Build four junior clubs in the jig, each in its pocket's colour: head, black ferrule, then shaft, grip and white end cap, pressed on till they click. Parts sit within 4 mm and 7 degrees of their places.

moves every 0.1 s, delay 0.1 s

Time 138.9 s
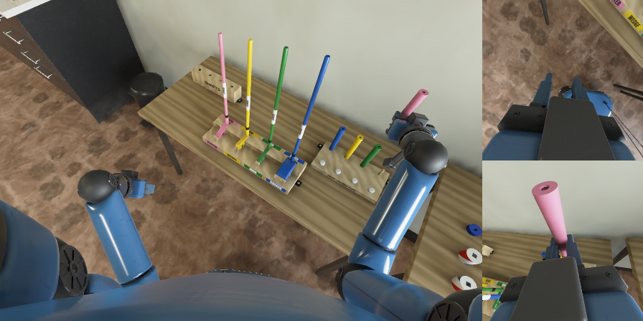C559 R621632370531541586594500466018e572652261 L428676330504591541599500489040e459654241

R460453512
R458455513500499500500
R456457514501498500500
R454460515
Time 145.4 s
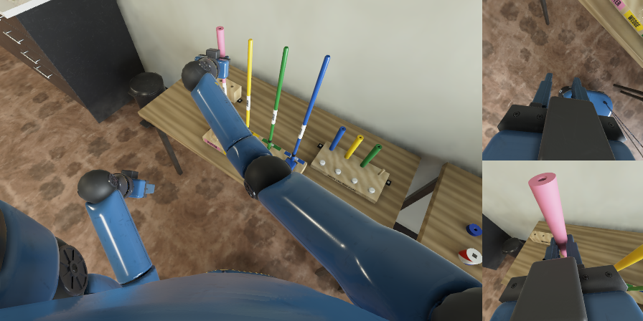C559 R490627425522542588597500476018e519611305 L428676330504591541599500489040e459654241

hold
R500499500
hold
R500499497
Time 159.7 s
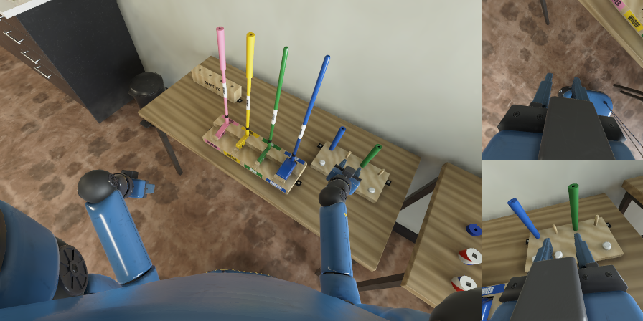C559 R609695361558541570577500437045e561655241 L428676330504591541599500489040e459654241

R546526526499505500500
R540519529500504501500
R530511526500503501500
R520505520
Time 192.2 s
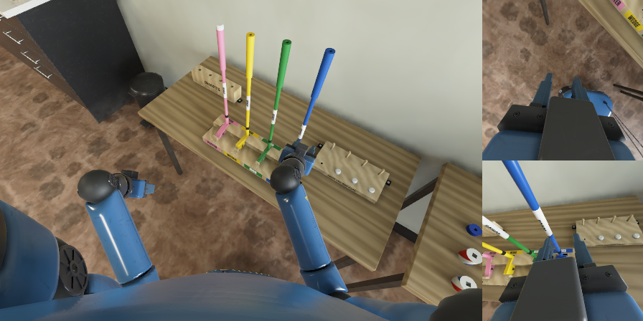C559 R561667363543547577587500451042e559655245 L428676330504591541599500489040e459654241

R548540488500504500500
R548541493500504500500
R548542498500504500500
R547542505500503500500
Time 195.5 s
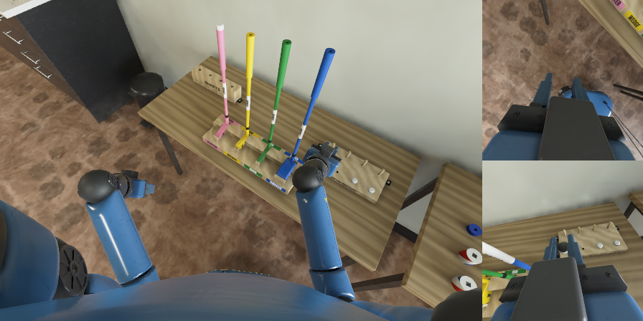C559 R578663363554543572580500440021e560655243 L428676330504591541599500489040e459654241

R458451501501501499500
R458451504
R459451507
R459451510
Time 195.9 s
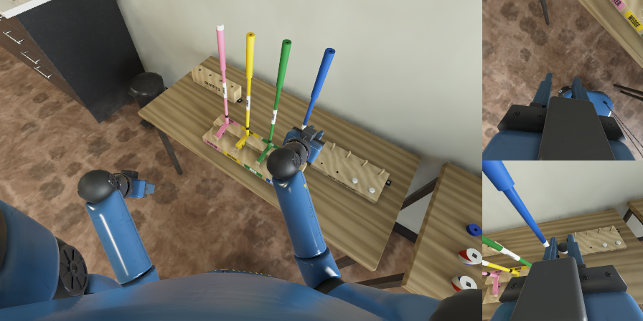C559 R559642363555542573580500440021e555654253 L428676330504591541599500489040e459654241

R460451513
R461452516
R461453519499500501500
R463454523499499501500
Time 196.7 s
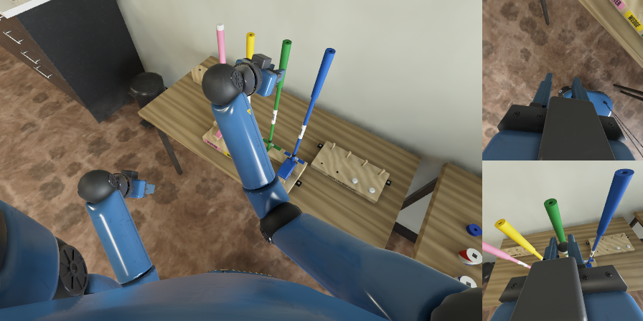C559 R526601382554544572580500440021e528633289 L428676330504591541599500489040e459654241

R473465544499499501500
R477472546499499501500
R482480544
R489492533500499501500
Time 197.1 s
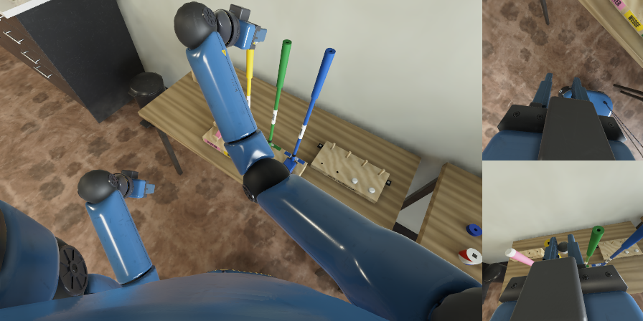C559 R515588400553546571580499440021e519612304 L428676330504591541599500489040e459654241

R495502520
R499505509500499501500
R500503503
hold
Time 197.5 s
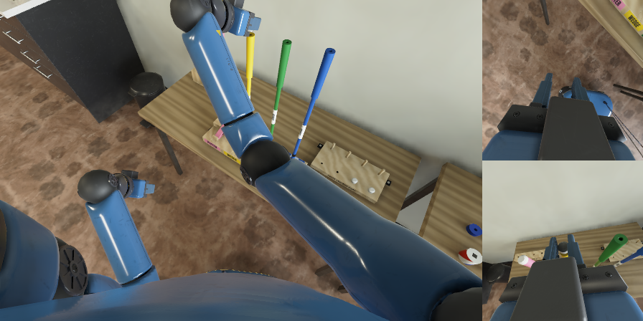C559 R513587408552547571581500441021e517603309 L428676330504591540599500489040e459654241

hold
hold
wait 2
R500502499
R499504500
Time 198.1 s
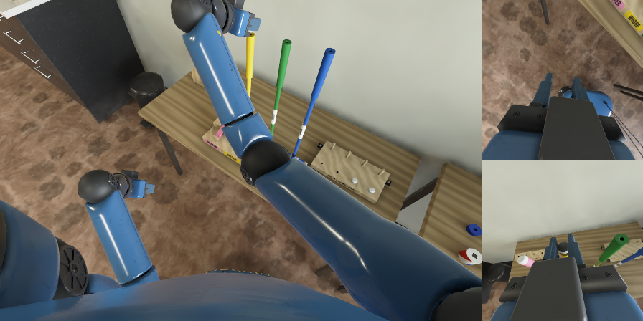C559 R513588408552547571581500441021e517603309 L428676330504591541599500489040e459654241

R499504500
R500504500
R500505500
R500506500
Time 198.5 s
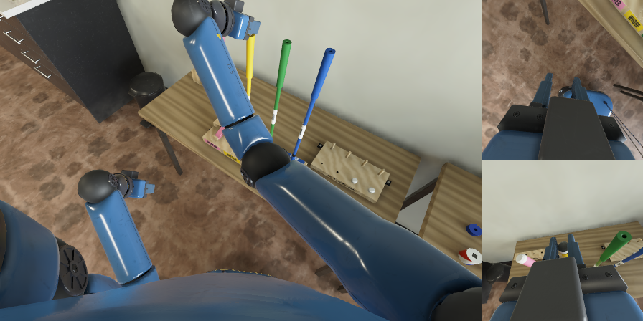C559 R512590408552547571581500441021e518604309 L428676330504591541599500489040e459654241

R500508500
R501511501499500500500
R500515502497500500500
R500520503496500500500
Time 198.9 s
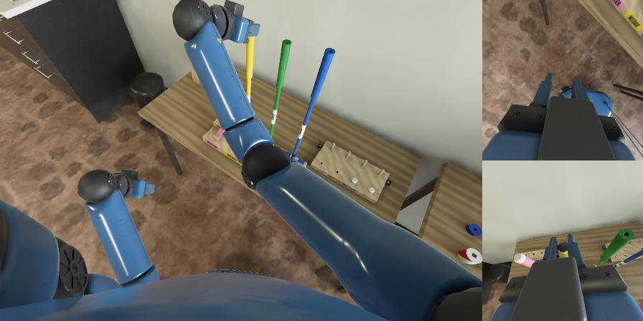C558 R513591409552546572581500441021e518605309 L428676330504591541599500489040e459654241

R500521504
R501519504
R500512503496500501500
R500506501497500501500
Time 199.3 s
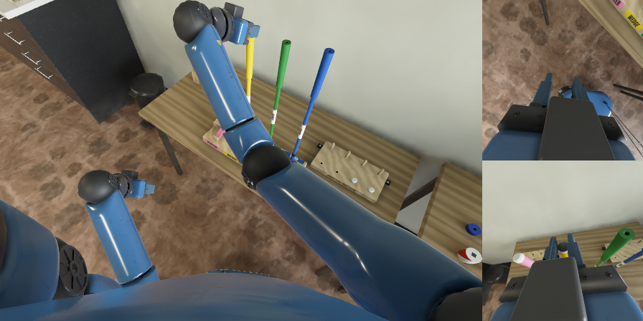C558 R513592410553546572581500441022e518606309 L428676331504591541599500489040e459654242

R500505501498500501500
hold
hold
R500500500500500500500
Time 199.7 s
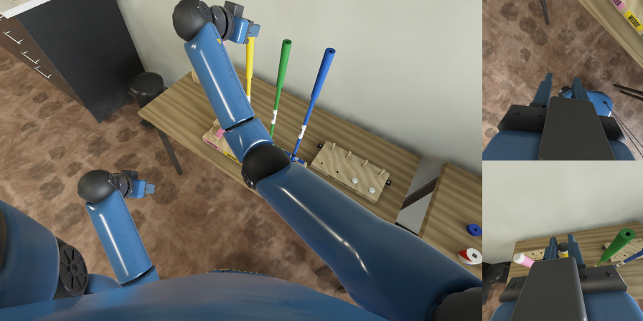C559 R512592409553546571581500441022e518605309 L428676330504591541599500489040e459654241

hold
hold
hold
hold
R500500500500500500521
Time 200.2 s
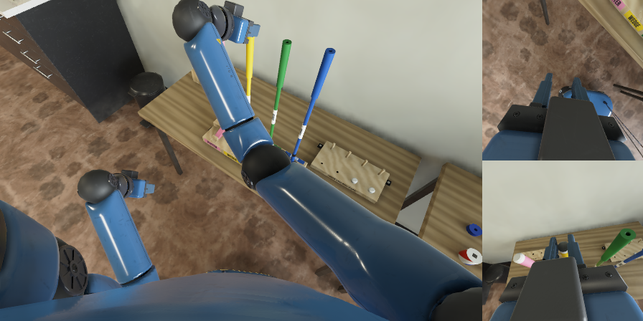C559 R512592409553546571581500441022e518605308 L428676330504591540599500489040e459654241

hold
hold
hold
hold
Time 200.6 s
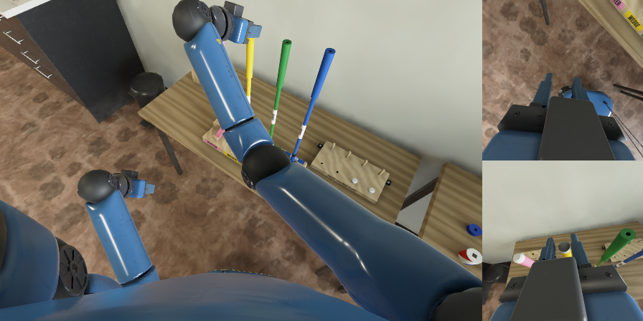C559 R512592409553546571581500441040e518605308 L428676330504591541599500489040e459654241

R497495493499500501500
R491489484
R488487477
R490492473
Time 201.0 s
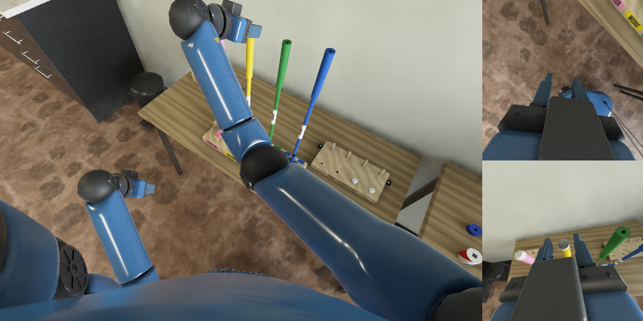C559 R511590406552547571581500441043e516605307 L428676330504591540599500489040e458654240

R496503471
R502516469
R511529468
R520540468500500500500
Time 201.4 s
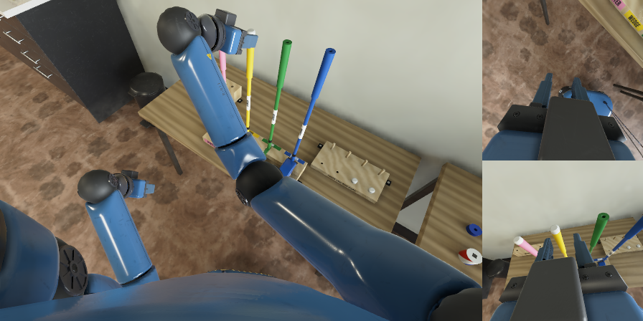C559 R509591393552547571581500441043e515613301 L428676330504591540599500489040e459654241

R526547470
R531550473
R534549476
R536548477
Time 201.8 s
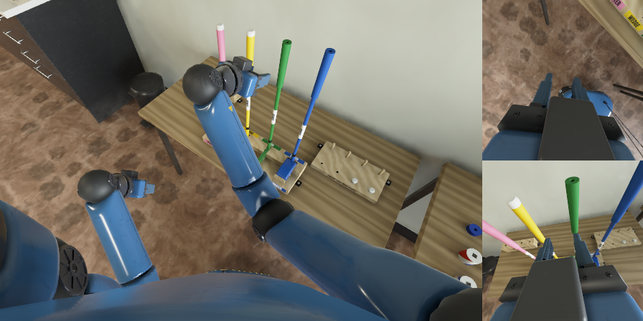C559 R519610380551547572581500442043e525633288 L428676330504591541599500489040e459654241

R538547479500500500500
R540546481
R542544482
R543543482
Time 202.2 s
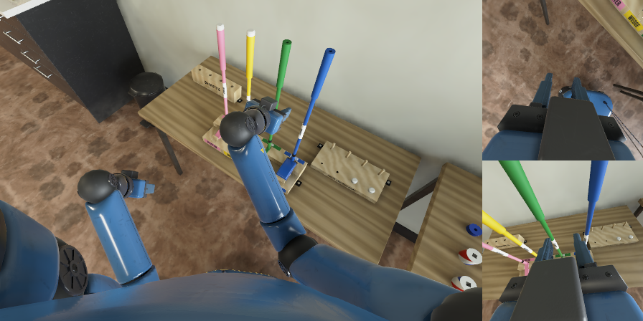C559 R535631371551547572581500442043e541647272 L428676330504591540599500489040e459654241

R544542483
R546541483
R547539484
R547539485
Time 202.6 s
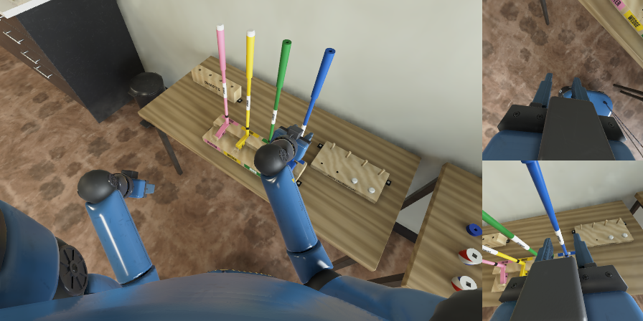C559 R555650364551547572581500442043e554654254 L428676330504591541599500489040e459654241

R548538486
R549538487
R549537488
R549538488
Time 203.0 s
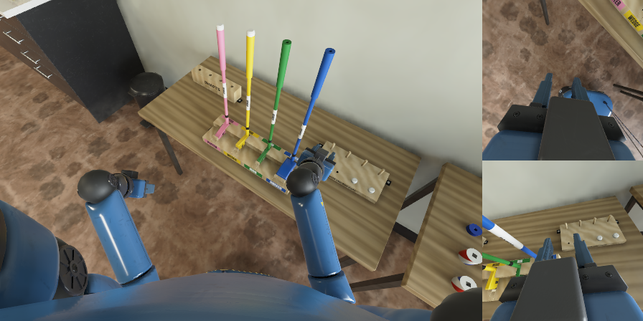C559 R576667358551547572581500442043e561655239 L428676330504591541599500489040e459654241

R549539490
R548540492
R546542496
R544545499500501499500
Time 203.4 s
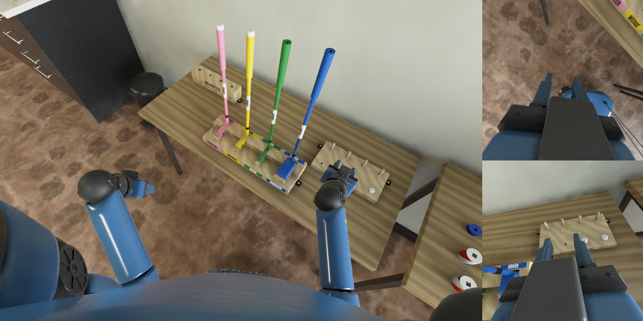C559 R598684353551547572581500442043e560655232 L428676330504591541599500489040e459654241

R539546505
R533546511
R523539513
R514528513
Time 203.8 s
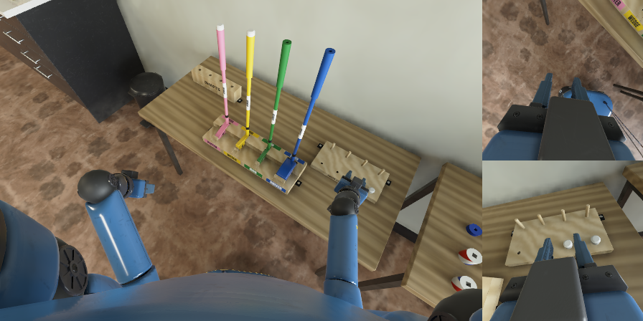C559 R615704355552547571581500441043e561655240 L428676330504591541599500489040e459654241

R507515510
R502505504
hold
R500500501
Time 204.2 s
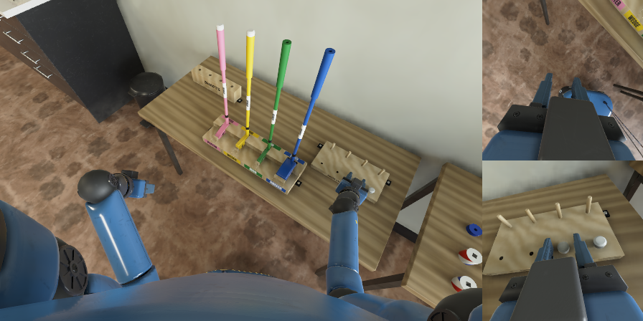C559 R619712358552547571581500441043e563655246 L428676330504591541599500489040e459654241

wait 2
R500500501500500500460
R500500501500500500460
R500500501500500500460
hold
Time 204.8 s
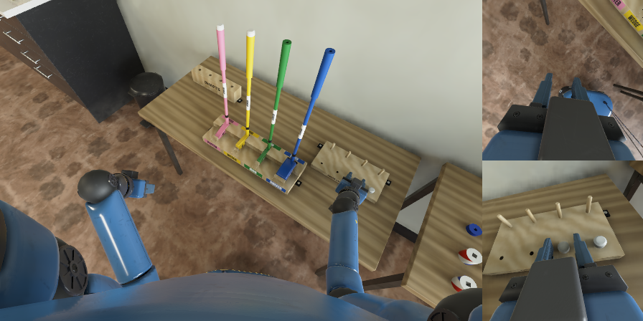C559 R619712358552547571581500441043e563655247 L428676330504591541599500489040e459654241

R501500500500500500467
hold
R500498500
R499491500
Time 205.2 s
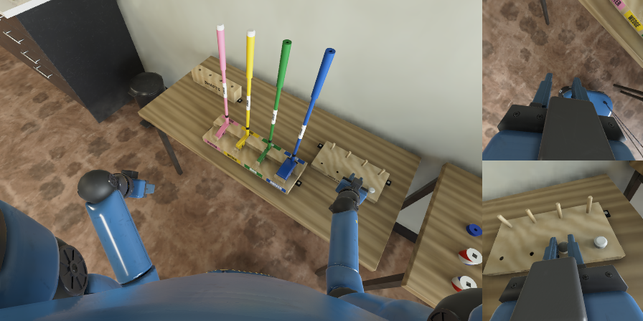C559 R619712358552547571581500441021e563655247 L428676330504591541599500489040e459654241

R498482502
R492474505
R484466509500501500500
R477455511501502499500
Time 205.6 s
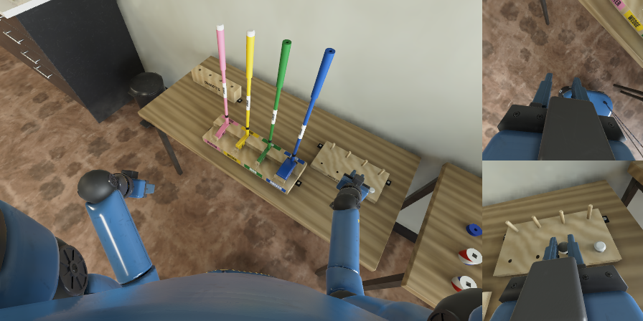C559 R617705360552547571581500441021e562655245 L428676330504591541599500489040e459654241

R472447512
R470444510501501500500
R470443507501502500500
R469443504
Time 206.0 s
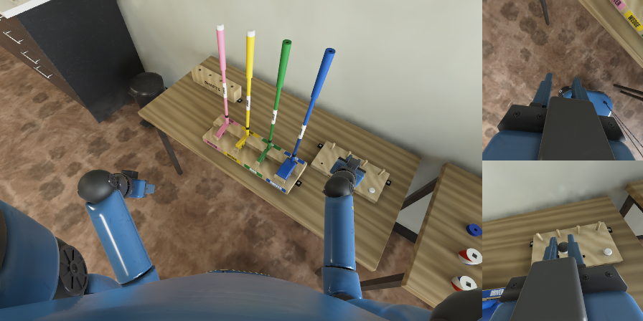C559 R606683364554546570579500439021e561655244 L428676330504591541599500489040e459654241

R469443502500501499500
R469443501500501499500
R469444499
R468445497501501500500
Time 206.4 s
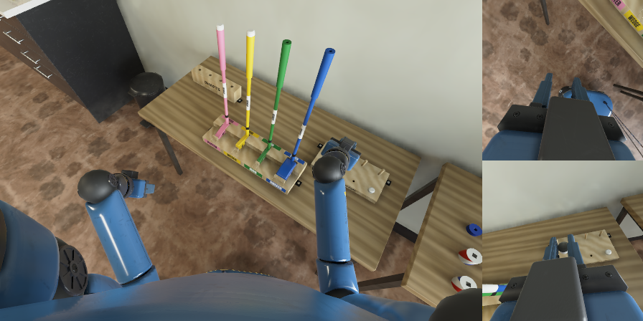C559 R592658365556545569578500437021e560655247 L428676330504591541599500489040e459654241

R467444496
R467444496
R467445496
R466445496
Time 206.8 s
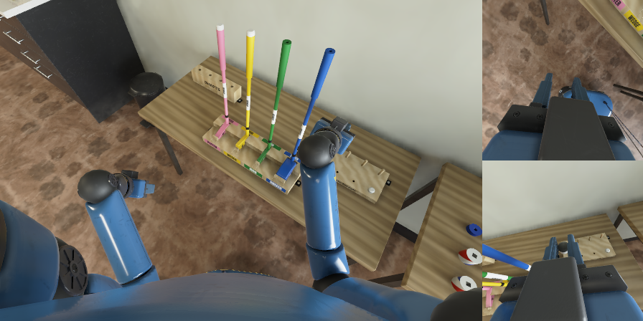C559 R577634363556545570578501437021e557653257 L428676330504591541599500489040e459654241

R465445498
R464446501500499500500
R464447506
R463449513499499500500
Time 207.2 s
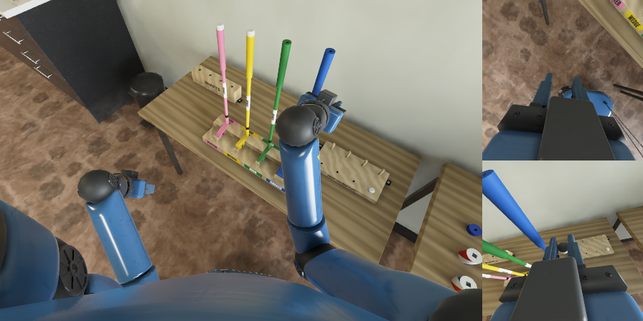C559 R562610362556545570578501437021e547647274 L428676330504591541599500489040e459654241

R463451521499499500500
R465457531500498500500
R467465541500498500500
R472474548500498500500
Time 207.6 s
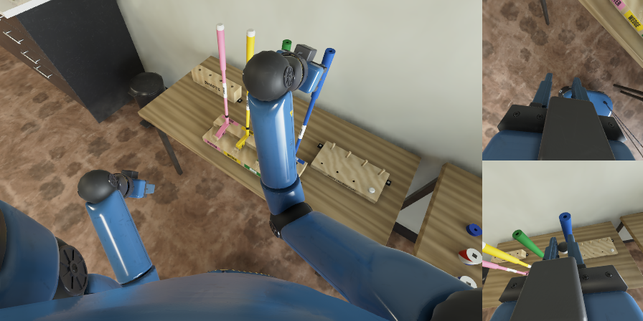C559 R546590370554546570579500439021e533632293 L428676330504591541599500489040e459654241

R478483548500498501500
R486494537
R492501523
R497503511
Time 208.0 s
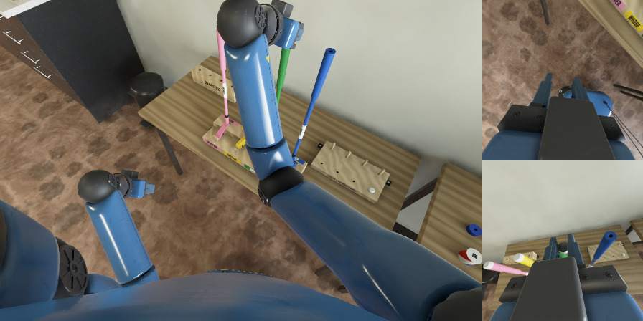C559 R536582389553547571580500440021e527618304 L428676330504591540599500489040e459654240

R500503503500499500500
hold
hold
hold
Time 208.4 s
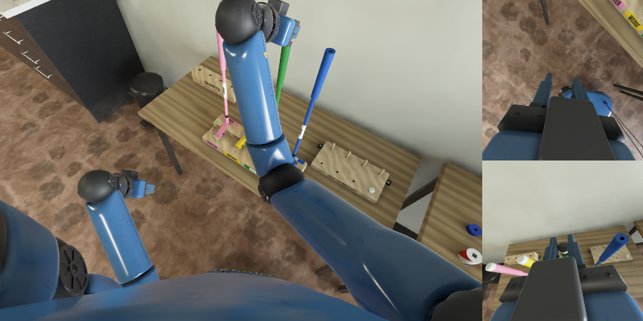C559 R535583392552547571581500441021e527617305 L428676330504591541599500489040e459654241

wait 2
R500501500
R500503500
R500504500
R500504499
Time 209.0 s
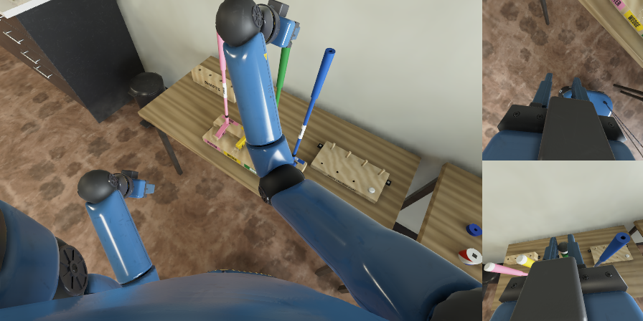C559 R535584392552547571581500441021e527618305 L428676330504591541599500489040e459654241

R500504499
R500505500
R500508501
R500510502499500500500
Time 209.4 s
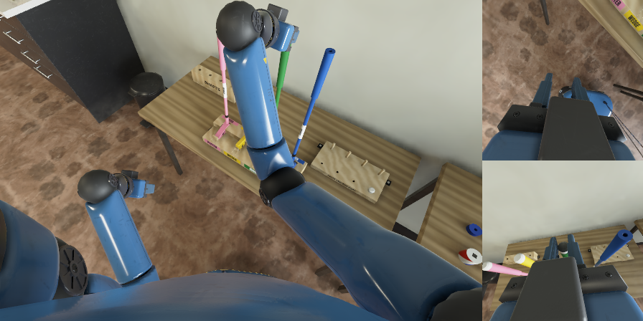C559 R535586392552547571581500441021e528619304 L428676330504591541599500489040e459654241

R500513502497500500500
R500517503496500501500
R501518504
R501516504
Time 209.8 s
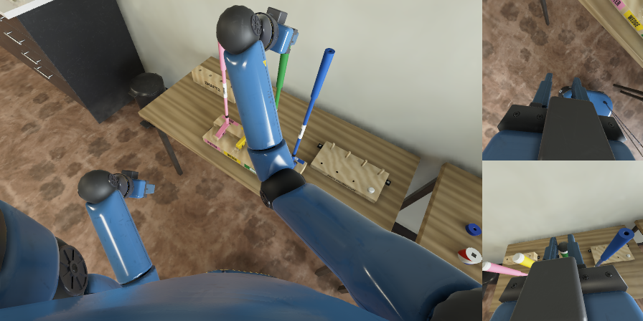C558 R535587393553546572580500441022e528620305 L428676331504591541599500489040e459654242

R500511503497500501500
R500505501498500501500
R500504501
hold
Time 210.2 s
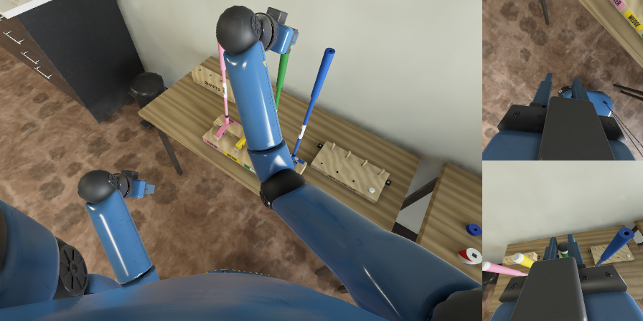C559 R535587392553546571581500441022e528620304 L428676330504591541599500489040e459654241

hold
hold
R500500501500500500500
R500500501
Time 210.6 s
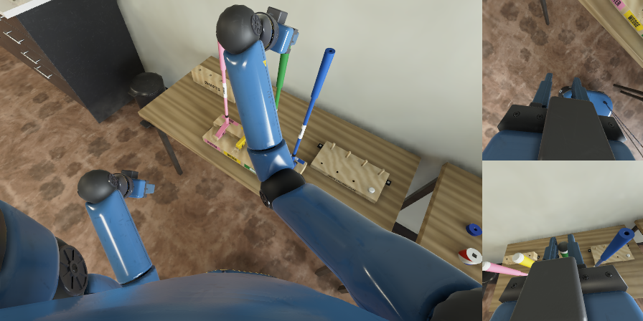C558 R535587392553546571580500441022e528620304 L428676330504591541599500489040e459654241

hold
hold
hold
R500500500500500500521
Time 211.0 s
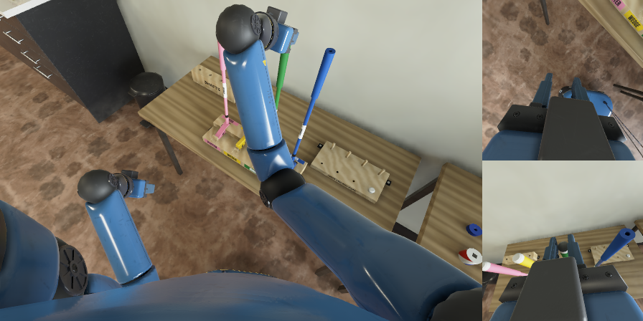C559 R535587392553546571580500441022e528620303 L428676330504591541599500489040e459654241

hold
hold
hold
hold
hold
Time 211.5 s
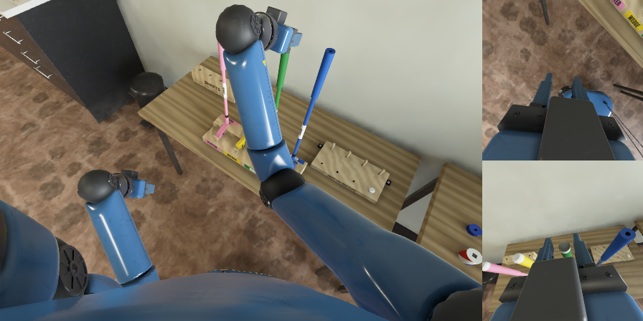C559 R535587392553546571580500441043e528620303 L428676330504591541599500489040e459654241

R499498497
R494493490499500501500
R490489483
R491493477
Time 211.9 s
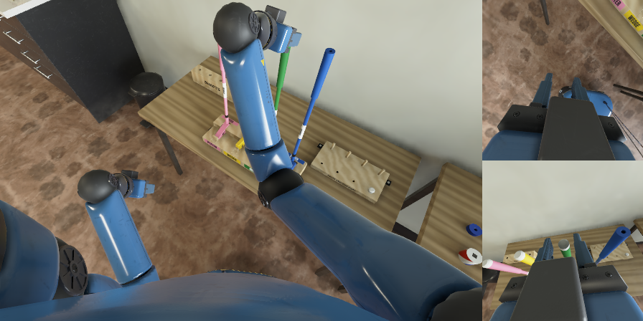C559 R533585389552547571581500441043e527619303 L428676330504591540599500489040e458654240

R496502475
R503517473
R512531473
R521543474
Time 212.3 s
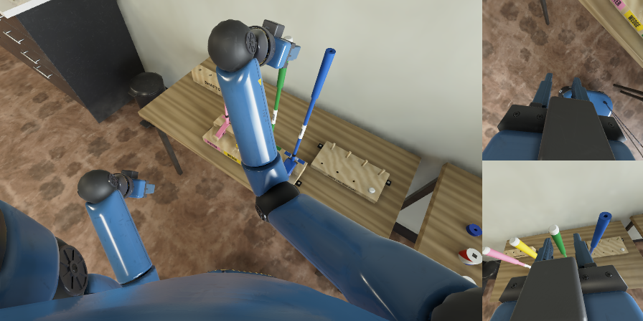C559 R533589378552547571581500441043e526624298 L428676330504591541599500489040e459654241

R527550475500501500500
R532552477
R534551480
R536550481500501500500
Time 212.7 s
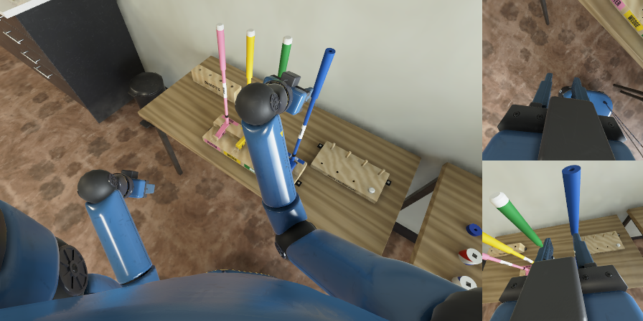C559 R545611368552547571580500440043e537641282 L428676330504591540599500489040e459654241

R539549482
R541548484500501500500
R542547485500502500500
R544545485
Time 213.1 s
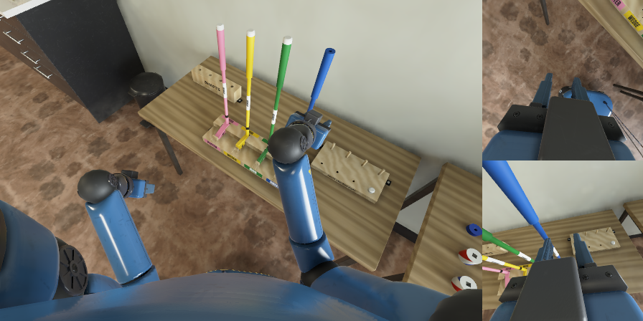C559 R562632361553547570579500439043e552652262 L428676330504591541599500489040e459654241

R545544485500502500500
R546543485
R547543486500502500500
R547542487500502499500
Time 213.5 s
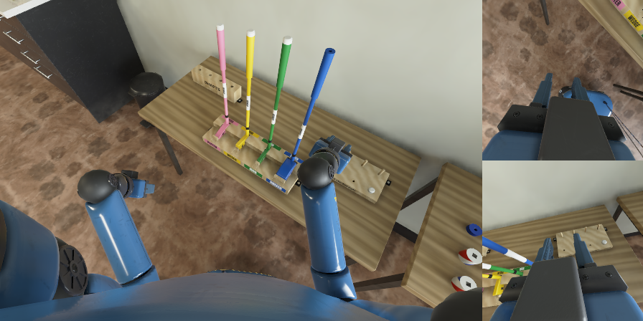C559 R582652354555547569578500437043e560655243 L428676330504591541599500489040e459654241

R547542487500502499500
R547543488500502500500
R547544489500502500500
R546545490500502500500
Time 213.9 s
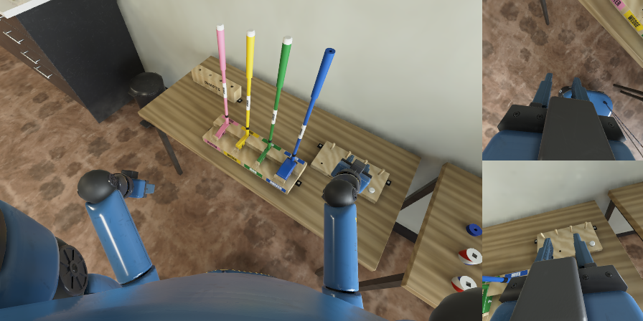C559 R603671349557547567576501435043e560655232 L428676330504591541599500489040e459654241

R544547491500503500500
R541549493
R538550496500502499500
R533551500500502499500
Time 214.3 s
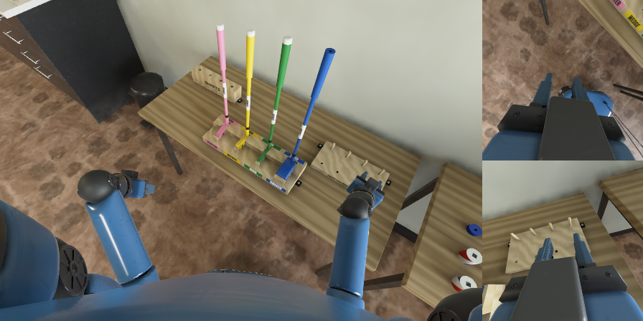C559 R622692345559547565574501433043e558655232 L428676330504591541599500489040e459654241

R527548505499502500500
R520537508499501500500
R512523509
R505511506
